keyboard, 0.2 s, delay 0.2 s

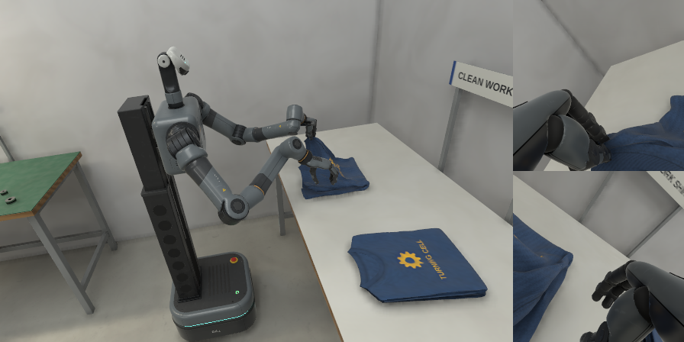R 212 725 1107, 14 99 0, 99 -14 -3, 44, tips 17 16 124, 26 77 125, 6 77 125, -15 77 121. L 214 674 1447, 11 98 16, -55 20 -81, 1, tips 17 -35 125, 24 -52 125, 6 -52 125, -13 -47 121. Base. Camera 1655, -5 51 86, 99 11 0

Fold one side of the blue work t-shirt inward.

R> x1 L> d19 r14 w12 i1 e3 l1 x1
